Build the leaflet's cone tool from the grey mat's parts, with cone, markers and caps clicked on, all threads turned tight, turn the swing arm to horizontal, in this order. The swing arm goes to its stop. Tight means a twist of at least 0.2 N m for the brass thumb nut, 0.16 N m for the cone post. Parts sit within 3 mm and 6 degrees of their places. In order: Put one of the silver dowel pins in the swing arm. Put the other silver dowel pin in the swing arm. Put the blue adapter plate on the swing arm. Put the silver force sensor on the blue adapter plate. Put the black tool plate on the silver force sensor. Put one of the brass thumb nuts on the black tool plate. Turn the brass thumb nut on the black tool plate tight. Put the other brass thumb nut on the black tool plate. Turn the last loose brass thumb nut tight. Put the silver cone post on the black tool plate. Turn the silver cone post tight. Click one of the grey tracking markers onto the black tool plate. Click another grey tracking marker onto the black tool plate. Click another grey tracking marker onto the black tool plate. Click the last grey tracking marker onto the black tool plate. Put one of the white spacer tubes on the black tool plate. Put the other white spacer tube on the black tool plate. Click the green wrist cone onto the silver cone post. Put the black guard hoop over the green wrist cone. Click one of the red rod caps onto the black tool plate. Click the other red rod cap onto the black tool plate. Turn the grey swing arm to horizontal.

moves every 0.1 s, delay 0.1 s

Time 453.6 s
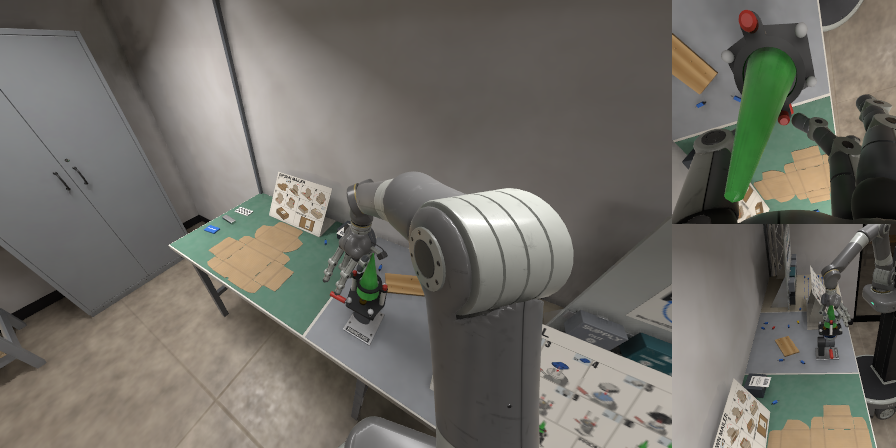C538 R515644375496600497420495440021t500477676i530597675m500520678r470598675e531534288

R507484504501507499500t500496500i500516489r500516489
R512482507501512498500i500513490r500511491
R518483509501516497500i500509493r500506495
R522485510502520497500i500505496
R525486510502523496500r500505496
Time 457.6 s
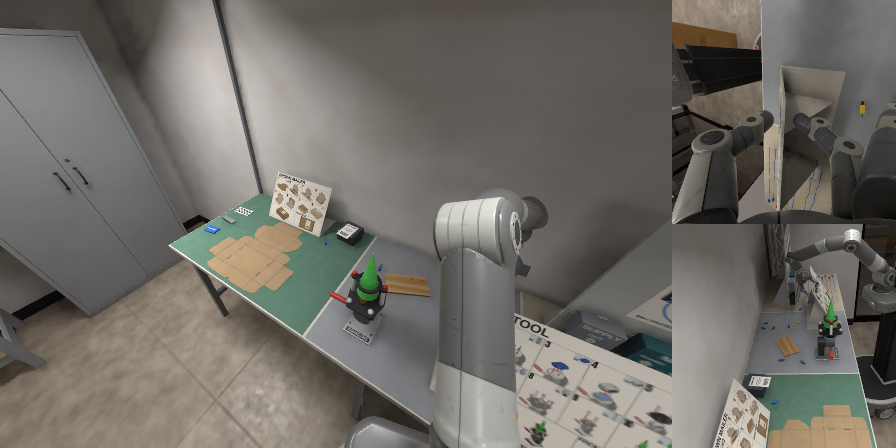C538 R607648345475588460547547575023t500476676i530622660m500521678r470625657e552553315

Rt500505500m500495500
Rt500505500m500495500
Rt500505500m500494500
Rt500505500m500494500
Rt500505500m500494500
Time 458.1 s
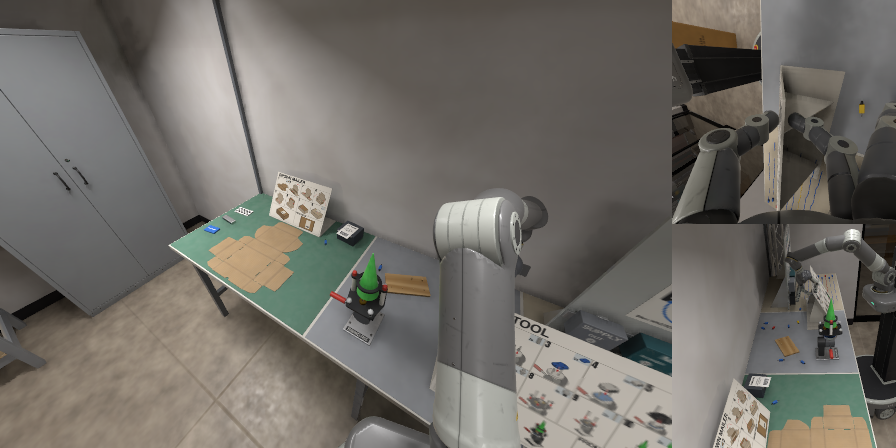C538 R608647345475588460547547575009t500482676i530621660m500514678r470625657e551553315

Rt500505500m500494500
Rt500502500m500495500
Rt500503498m500495497r500499501
Rt500508496i500499500m500488493r500493506
Rt500513494i500495504m500481490
Ri500493506m500481490r500492506
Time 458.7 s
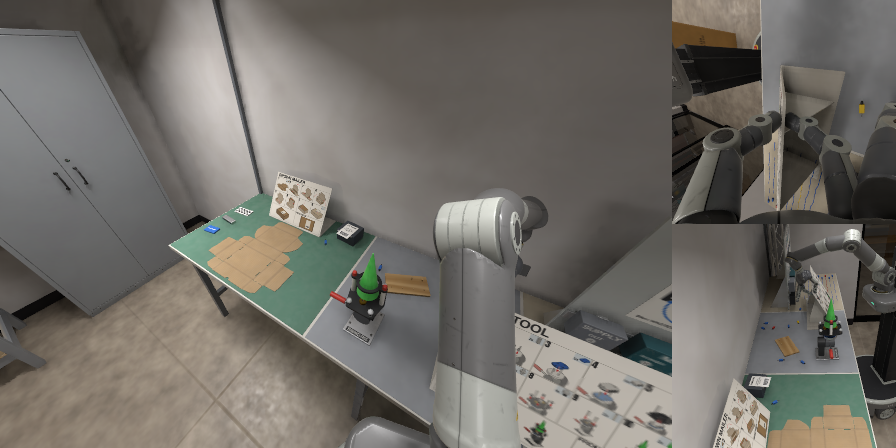C538 R608647345475588460547547575000t500486675i530621661m500508678r470623658e551553315

Rt500513494i500494504m500481490r500492506
Rt500512495i500495503r500492506
Ri500496503r500492505
Ri500492505r500492505
Rr500492505
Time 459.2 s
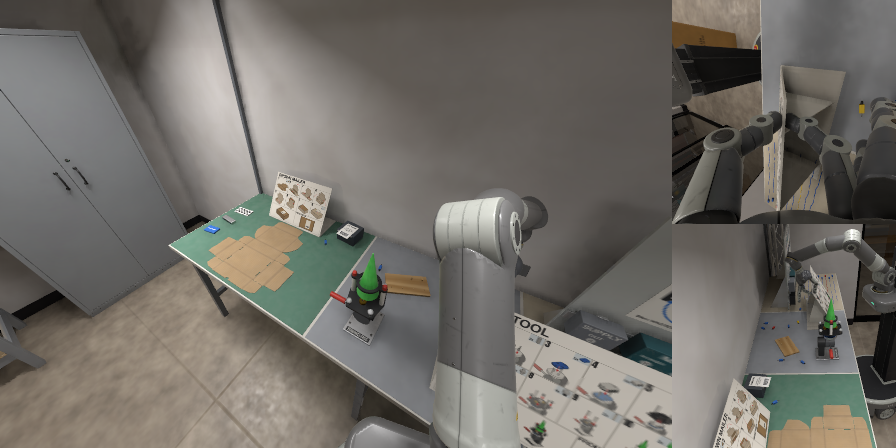C538 R608648345475588460547547575000t500487675i530610669m500508677r470611668e551553315

R500498500i500497502r500492505
R501496500i500498501r500492505
R503496502500501500500i500498501r500493504
R505497504i500499501
R508499506500502500500i500498501
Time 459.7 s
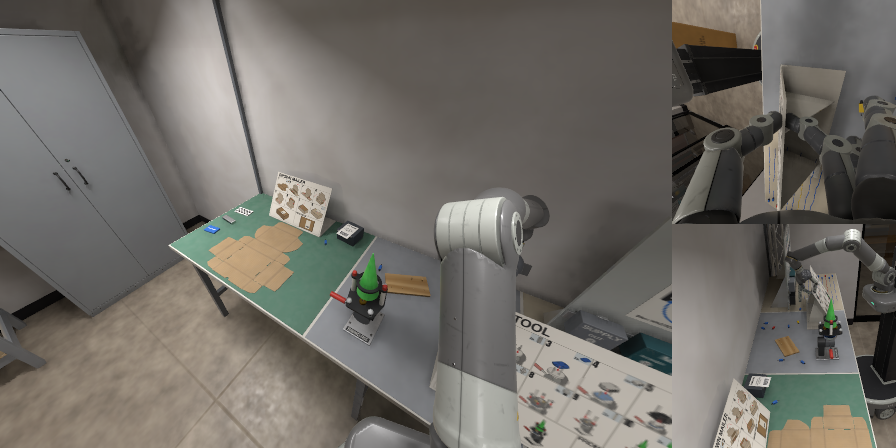C538 R608646345475588461547547575000t500487675i530603673m500508677r470599675e552553315

R511499508500504500500i500499500
R513500509500504500500i500502499
R512501509500504500500i500500499e509512509
R509502507500503500500
R506503505500502500500t500509496i500500499m500485493
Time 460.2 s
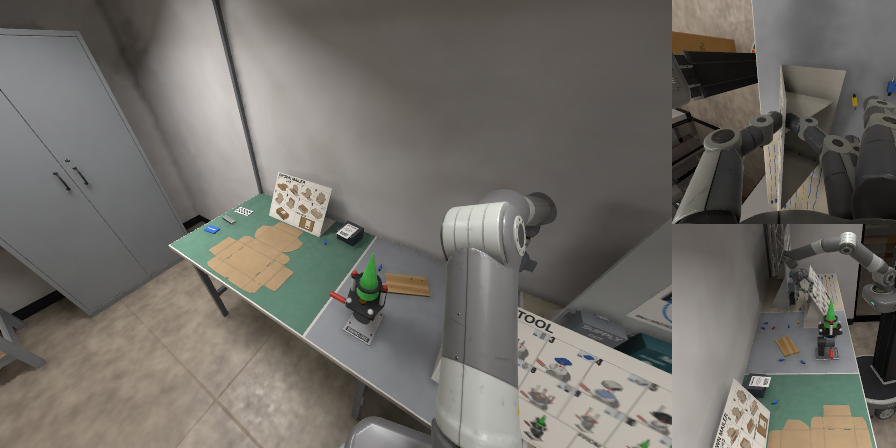C538 R614646350472588462552547571000t500487675i530604673m500508677r470597676e557558319

R503502502t500503499i500503499m500495498
Rt500499500m500501500
Rt500498500i500500501m500502500
Rt500497500i500499501m500503500
Rt500496500m500503500
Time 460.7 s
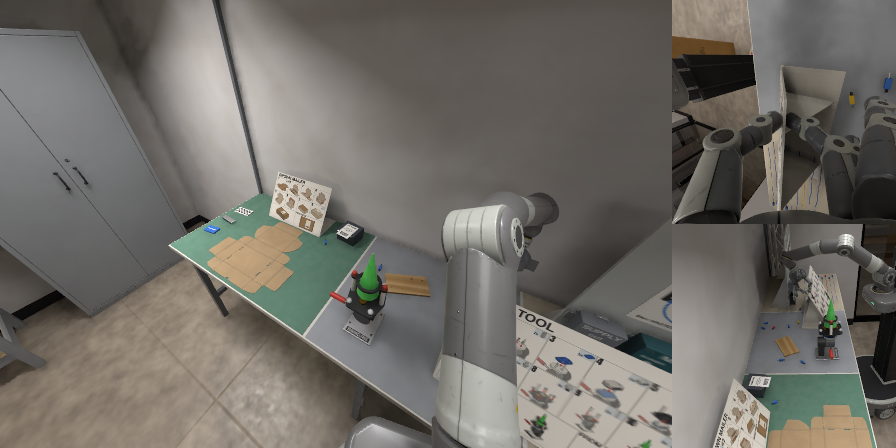C538 R616647351472588463553547570001t500486675i530605672m500510678r470597676e559560320

Rt500488500i500507495m500514500r500513492
Rt500490500i500515489m500513500r500517490
Rt500492500r500516490
Rr500515489
Rr500511491
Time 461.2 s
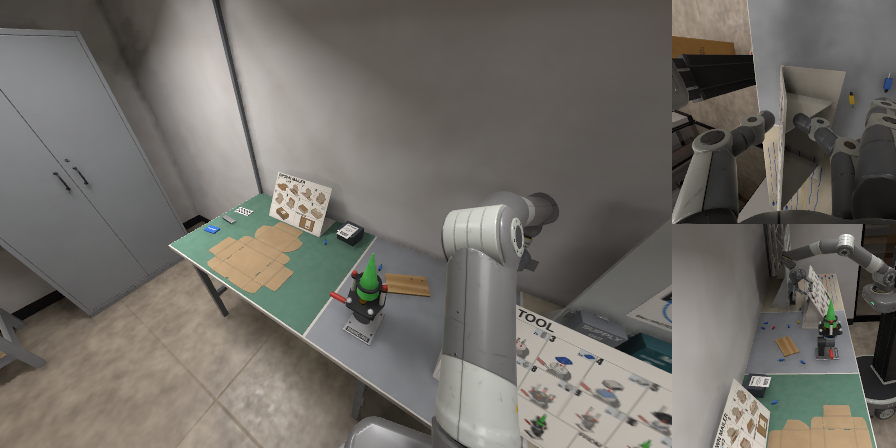C538 R616647351472588463553547570024t500475675i530614666m500523678r470612667e559560320

Ri500505496r500509493
Ri500505496r500505496
Ri500505496
Ri500505495r500501499
R500499500
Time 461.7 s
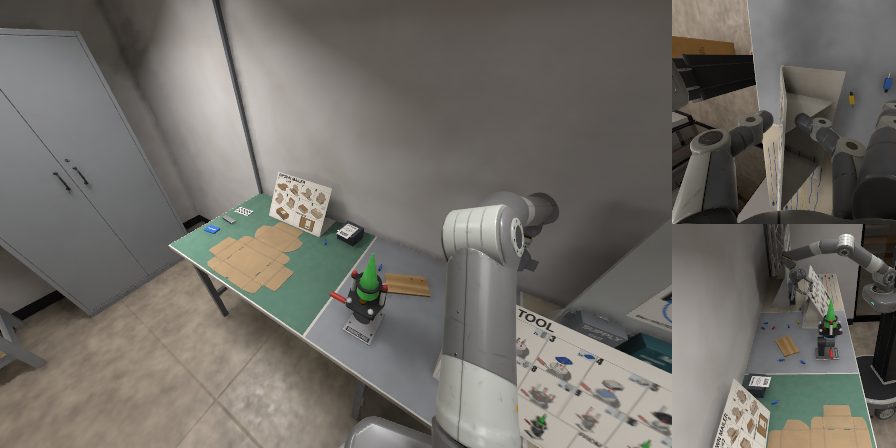C538 R616647351472588463553547570027t500474675i530621661m500524678r470624657e559560320

R502494503i500504496
R504487506
R506481508
R506478509t500497500m500502500
R499482510500500499500
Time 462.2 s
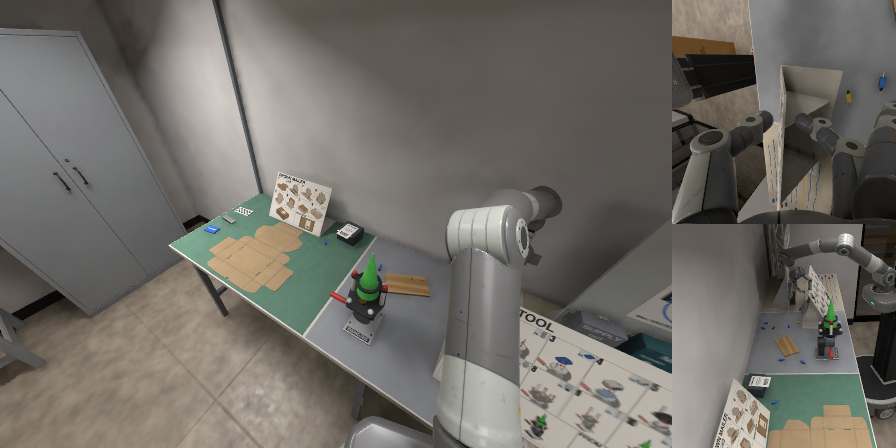C538 R617642353472588463553547571027t500474675i530621660m500524678r470625657e561560320

R489488512501500498500i500505496
R477493517501500497500
R470496521501500496500
R462499526502500495500i500501499e470498503
R456501528502500495500e465499502
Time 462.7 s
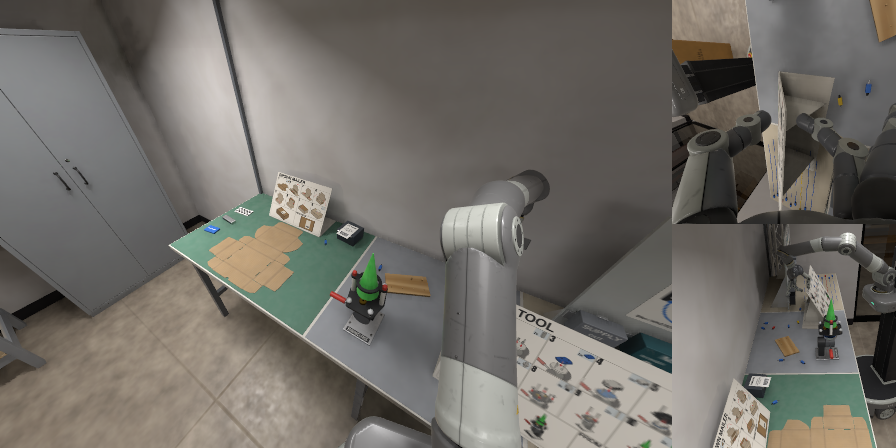C538 R609636362476590464555543571032t500471675i530625657m500526678r470625657e556558319

R450503527503500494500e463498500
R449505525503500494500e462498498
R448506524503500494500
R448507524503500493500
R447508523503499493500
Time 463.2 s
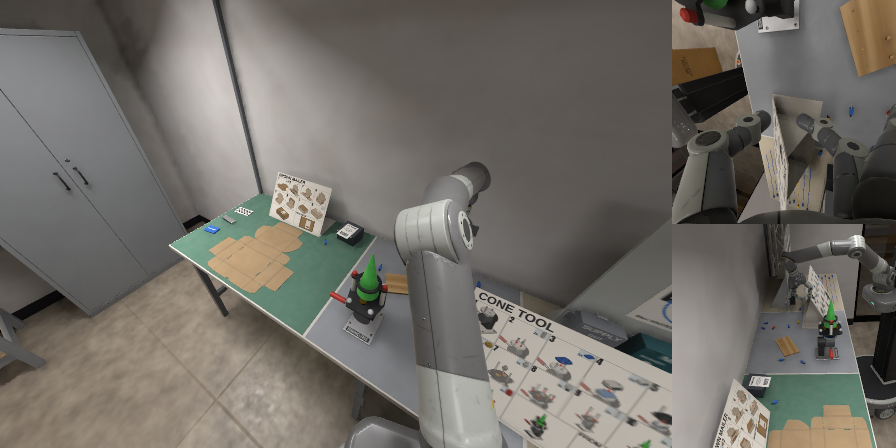C538 R583638377486594468560533573032t500471675i530625656m500526678r470625657e536558319

R447509522503499494500e465507498
R447510522503499494500e466511499
R447511522503499494500e468512498
R447514520503499494500e468513498
R447515517503499494500e468514498
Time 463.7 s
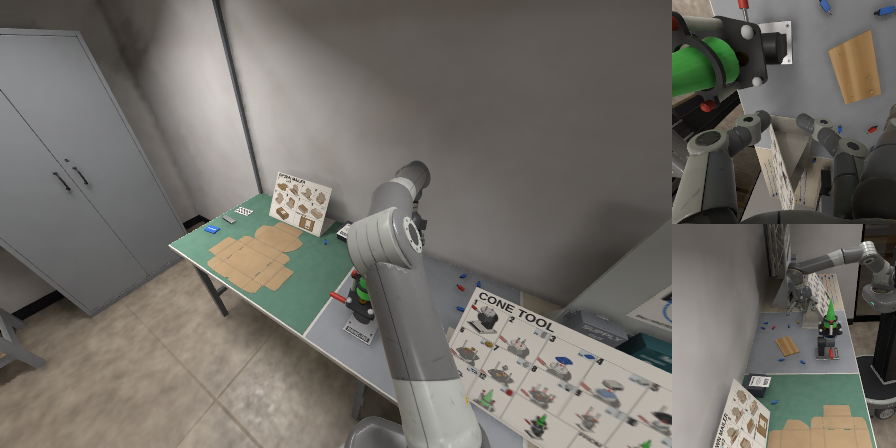C538 R554643390499596473562522575032t500471675i530625656m500526678r470625657e517562318

R447519514503498494500e467516496
R448522511503497494500
R449525506504497493500
R450528502504497494500
R452531496503496494500
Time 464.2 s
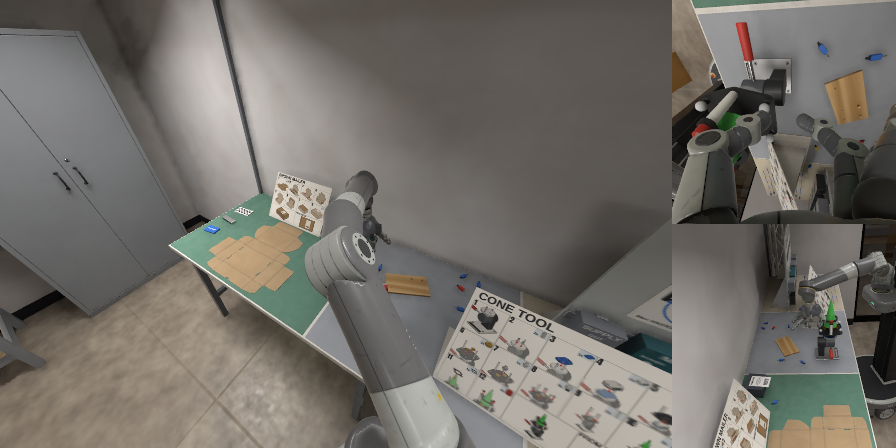C538 R525655397513597478561509578032t500471675i530625656m500526678r470625657e498571316

R455534492503496494500
R459537488503496495500e465520482
R463539485503496495500e467520481
R471539485502496496500e474517484
R479536487502497498500e480515488
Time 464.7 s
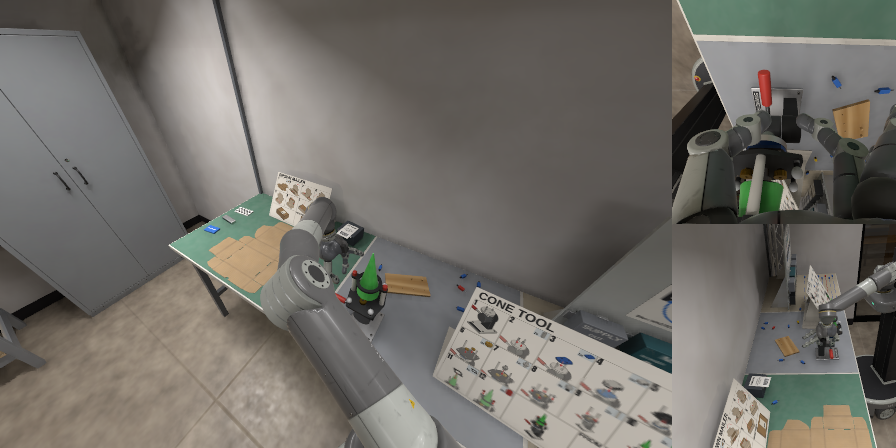C538 R501674393525596484556499583032t500471675i530625656m500526678r470625657e480582308

R487531492501498499500
R493527495501499499500
R500525496
R505523496
R507521496
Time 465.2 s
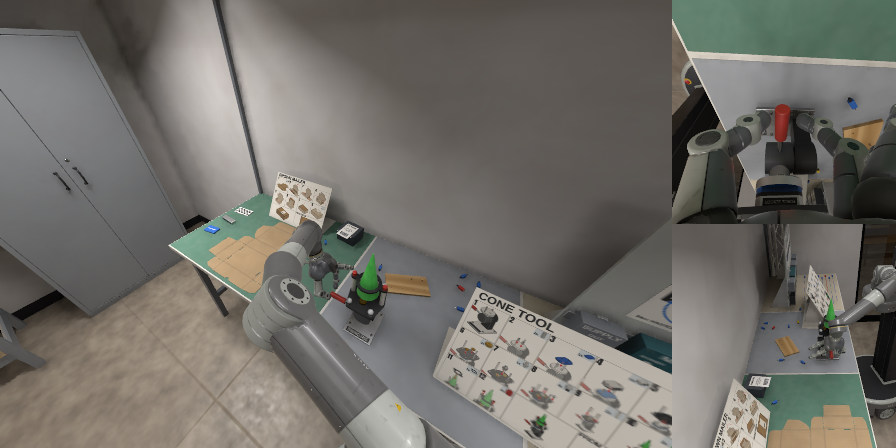C538 R495692388529595487553496585032t500471675i530625656m500526678r470625657e473590305

R506518496
R503510498
R501503499
hold
R500500500
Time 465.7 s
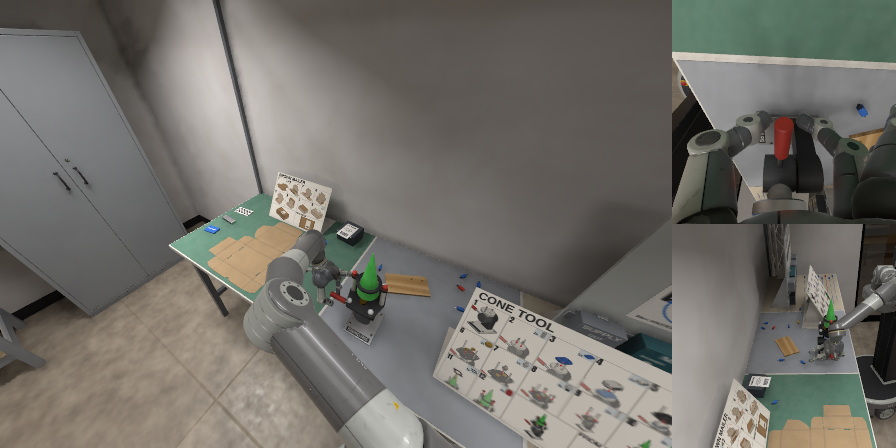C538 R497699387529595487553496585032t500471675i530625656m500526678r470625657e473593306

Rt500503500m500497500
Rt500504500m500496500
Rm500496500
Rt500504500m500496500
Rt500504500m500496500
Rm500496500
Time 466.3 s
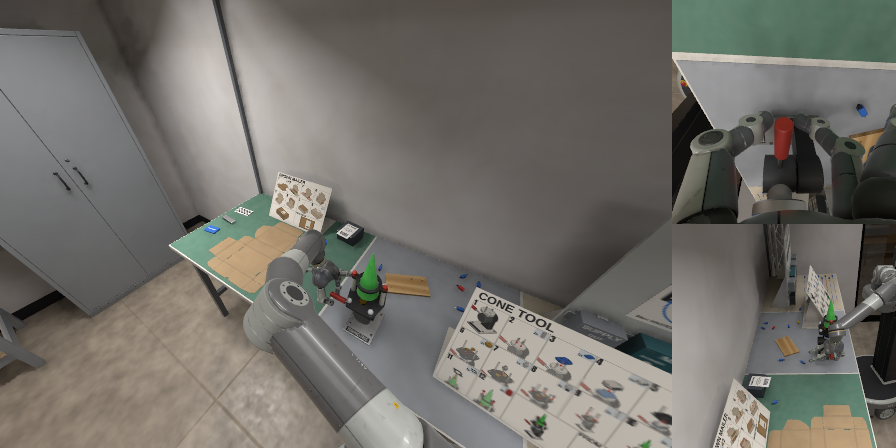C538 R497700387529595487553496585024t500475675i530625656m500522678r470625657e473593306

Rt500504500m500496500
Rt500504500m500496500
Rm500496500
Rt500504500m500496500
Rt500504500m500496500
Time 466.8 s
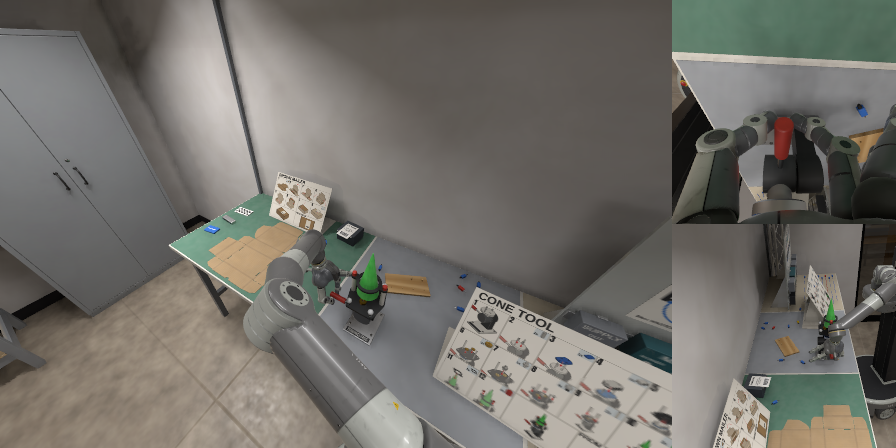C538 R497700387529595487553496585013t500480675i530625656m500516678r470625657e473593306

Rm500496500
Rt500504500m500496500
Rm500496500
Rt500499500m500496500
Rt500499500m500499500
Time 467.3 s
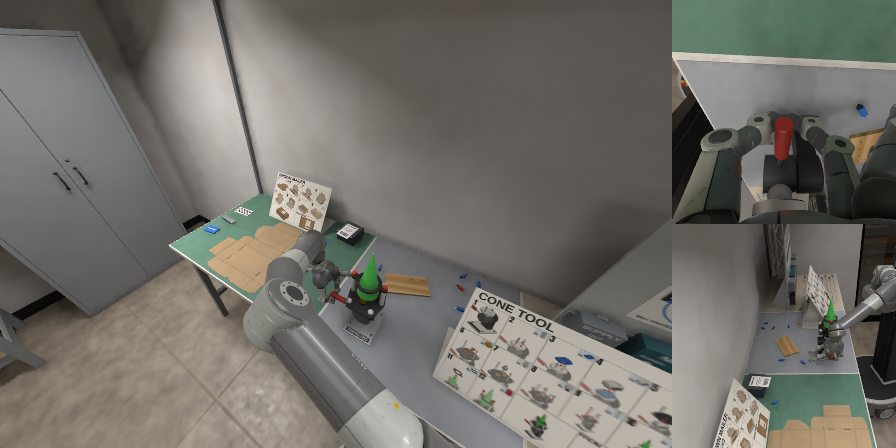C538 R497700387529595487553496585003t500484676i530625656m500511678r470625657e473593306

Rt500506498i500497502m500492496r500497502
R500497500500500501500t500514494i500494505m500481490r500494505
R499493500501500502500t500516494i500493506m500479489r500493506
R500487500502500503500t500515493i500492506m500479489r500492506
R500481500502500504500t500517492i500492506m500476486r500492506
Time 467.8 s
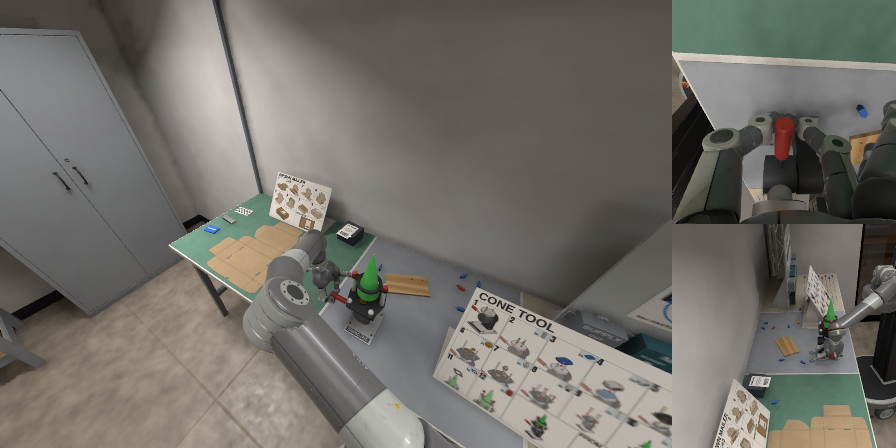C538 R497699386527596488553496585000t500486675i530619661m500507677r470619662e473591305

R501477500503500504500t500519491i500492506m500472484r500492506
R502472499503500505500t500521489i500492505m500469481r500492505e503479490
R503470498503500505500t500523488i500492505m500467479r500492505e505476489
R505471497504500506500i500492505r500492505
R508472495504500507500t500523488i500492505m500467479r500492505
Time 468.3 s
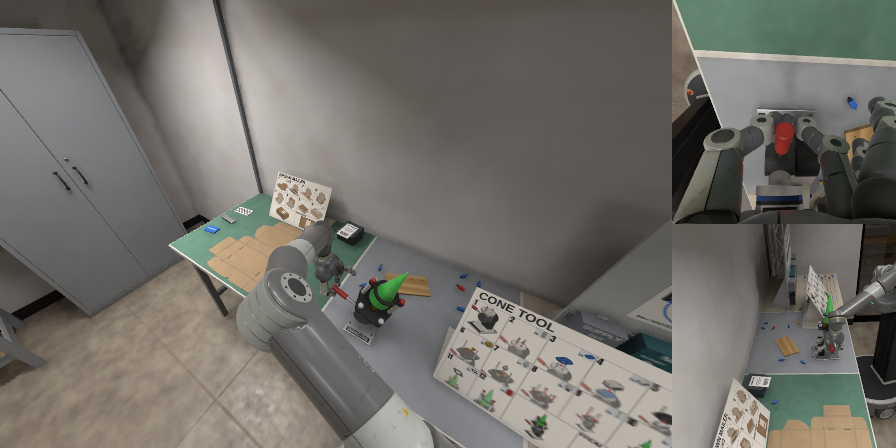C538 R498686386518598494553496585000t500489674i530607670m500504675r470607670e475580301

R511472494504500507500t500523488i500492505r500492505
R513472492504500507500i500493504r500494503
R515473491504500507500m500467478
R518475489504500507500i500498501m500466478
R519478488504500507500i500499500r500497501
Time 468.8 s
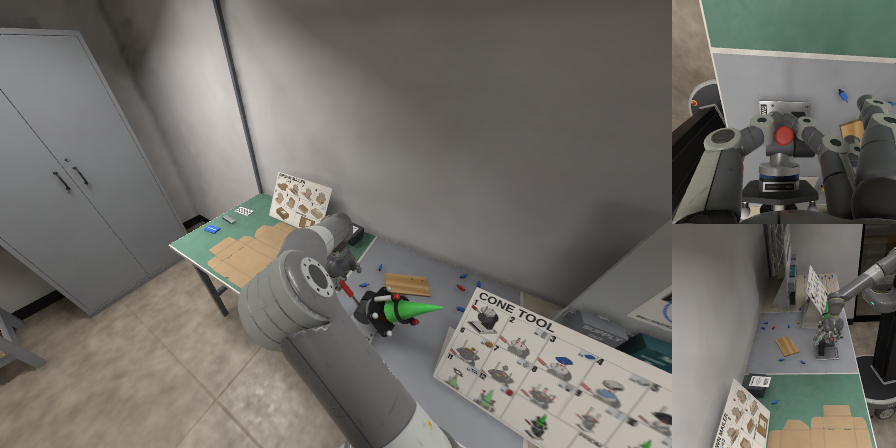C538 R504673382504600503554496584000t500488674i530598676m500505676r470597675e483562294

R521480488504500506500e519475487
R521483487504500506500i500499500
R521486486504500506500t500524487i500498501
R522488487503500506500
R520491488503500506500
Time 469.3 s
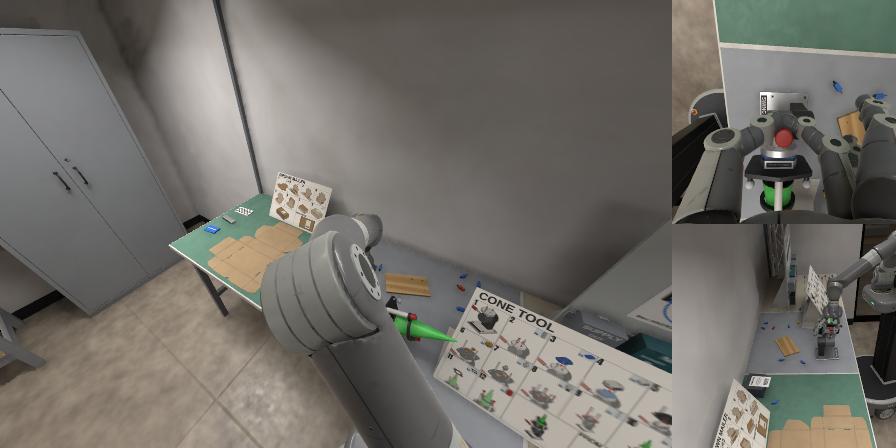C538 R514663375491599511554495584000t500488674i530596676m500505676r470595676e495547286

R518494489503500505500i500499500
R516495490502501504500
R514497491501500503500
R510498493501500503500
R506499496501500502500
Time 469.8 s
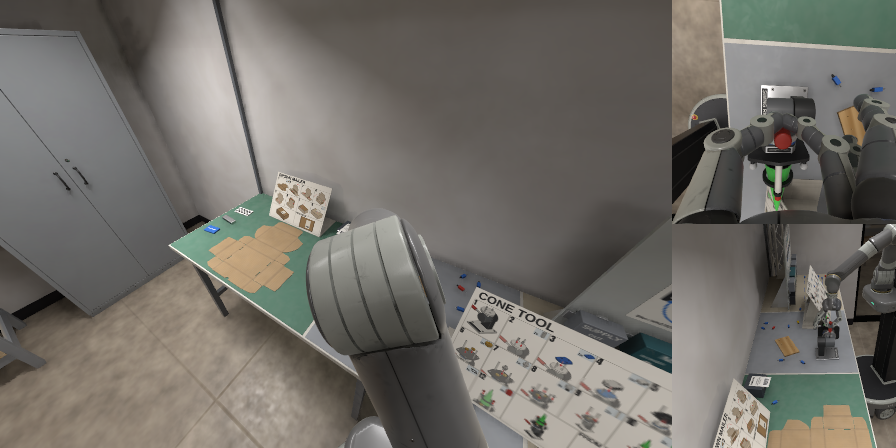C538 R523661370483597516555496584000t500488674i530594676m500505676r470595676e506539282

R504499497
R504499497500500500500
hold
R504500498
R503502498t500523488i500501500m500467478
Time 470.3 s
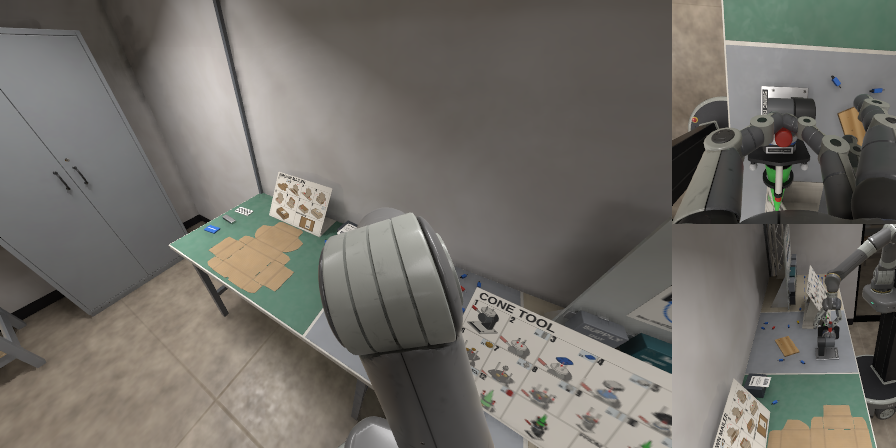C538 R523660370481597517555496584000t500488674i530594676m500505676r470595676e509537281

R502501499499500499500t500514493i500508496m500479487r500507496
R500501501t500496499i500520489m500503498r500517491
Rt500483501i500522487m500521502r500523487
R500500500500500499500t500495501i500522485m500510502r500520487
R501493499t500489502i500514489m500515503r500514489e497499495
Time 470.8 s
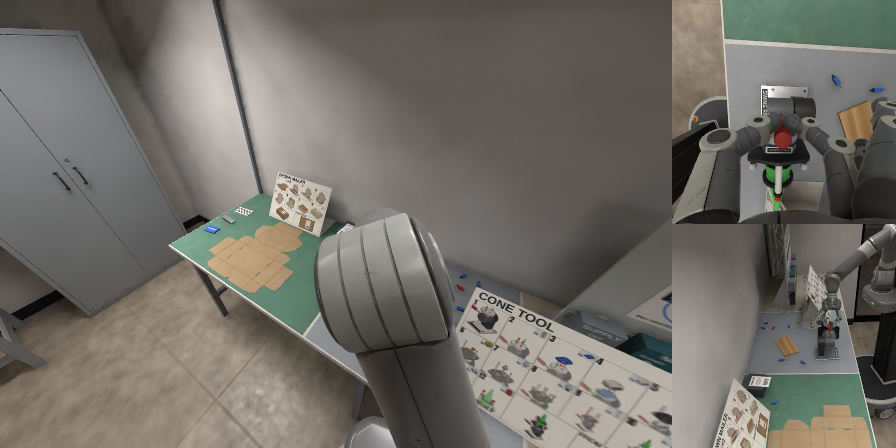C538 R523661370482597516555496584010t500481675i530614666m500514676r470614666e508538282

R501485498t500486501m500515501r500508493
R504474496t500483500m500517500
R507465495t500487500
R509459495r500501499
R509459495e517488479
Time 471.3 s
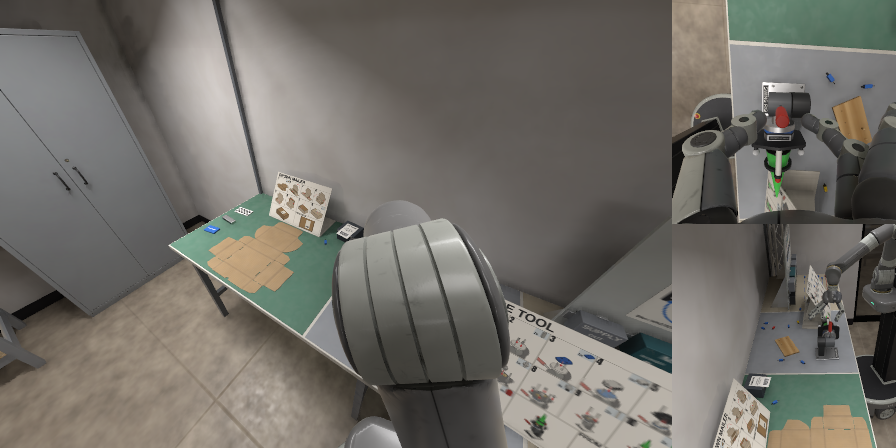C538 R525648368483597517555495584046t500464676i530623658m500534678r470624657e512534275

R507466496
R504476497
R502487499
R501496500499500500500
hold
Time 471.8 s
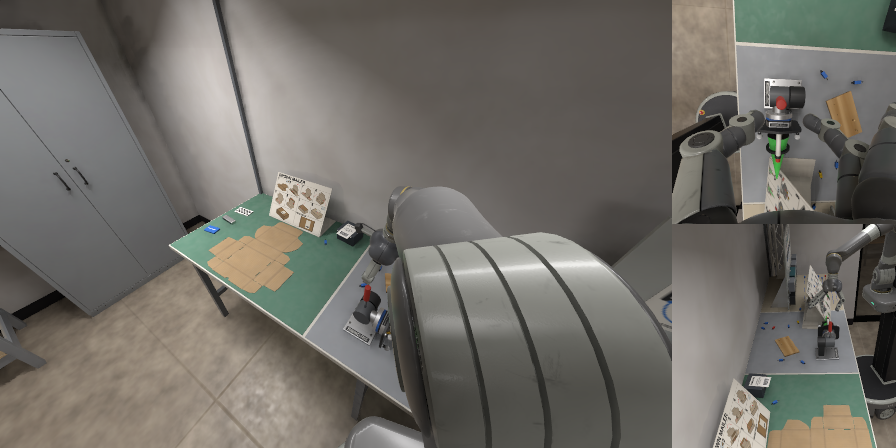C538 R528634367482597517555495584049t500463676i530623658m500535678r470624657e519529266

hold
hold
hold
hold
hold
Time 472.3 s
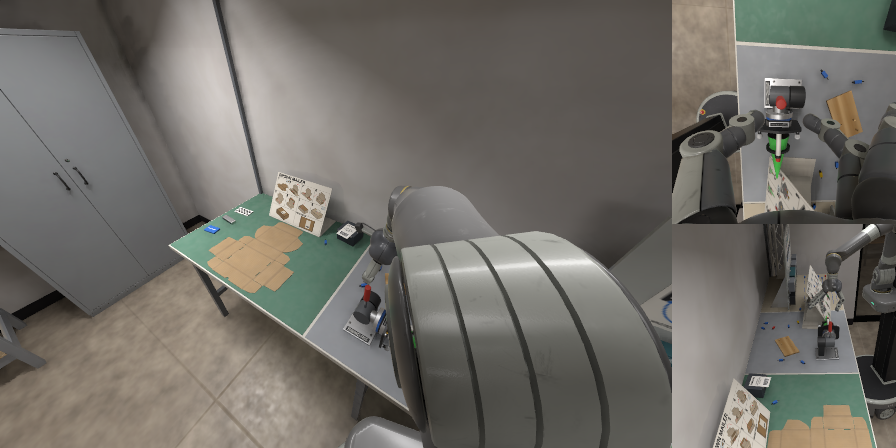C538 R528634367483597516555496584049t500463676i530623658m500535678r470624657e519529267

hold
hold
hold
hold
hold
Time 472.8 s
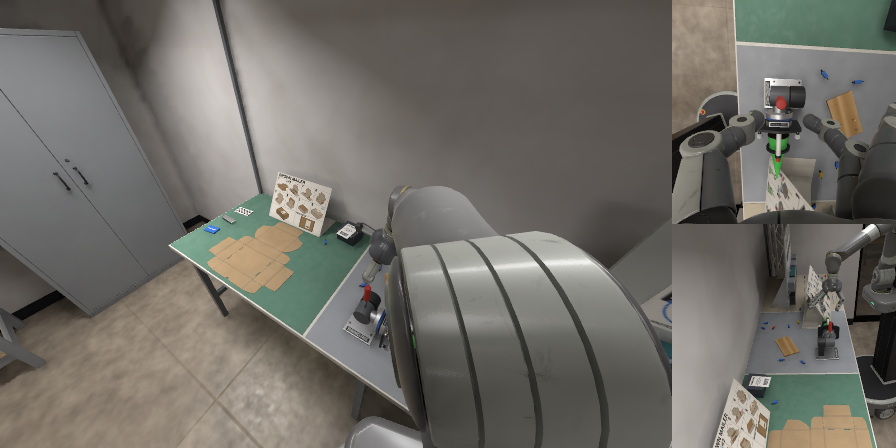C538 R528634367483597516555496584049t500463676i530623658m500535678r470624657e519529267

done
